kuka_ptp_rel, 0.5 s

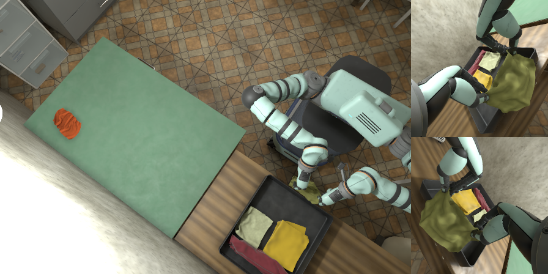R joints 135 65 -76 120 107 -91 97, 552 -48 149, 6 2 -100, 95 32 6, 0, tips 12 28 103, 17 36 103, 4 36 104. L joints 141 66 -83 120 108 -87 98, 551 53 149, 5 -2 -100, -96 29 -5, 0, tips 13 -27 103, 18 -38 104, 4 -35 103. Torso joints 39. Base. Camera 823 -291 1245, -20 -15 -97, -57 82 -1

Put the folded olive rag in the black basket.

R: PTP_REL {A1 0.00, A2 0.05, A3 0.01, A4 0.04, A5 0.01, A6 0.01, A7 -0.01}
SET_base({forward -9.6, left 74.3, turn_left 0.04})
